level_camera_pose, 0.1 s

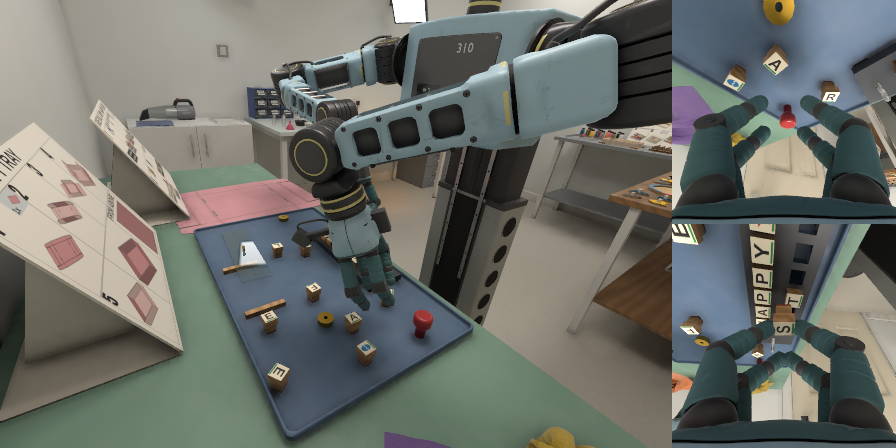R 65 278 575, 27 91 -30, 75 0 66, 14, tips 19 -15 130, 19 15 131, -19 6 127, -19 -4 127. L 78 286 367, 40 91 -7, 19 -1 98, 31, tips 19 24 131, 19 -23 131, -19 -23 131, -19 23 131. Base. Camera 374, 2 44 90, 100 -6 0
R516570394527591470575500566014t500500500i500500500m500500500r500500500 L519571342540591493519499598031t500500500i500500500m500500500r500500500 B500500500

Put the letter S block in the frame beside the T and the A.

R522574389523591464584500554000t500516493i500473486m500485491r500515491 L518572327530591471569500573031
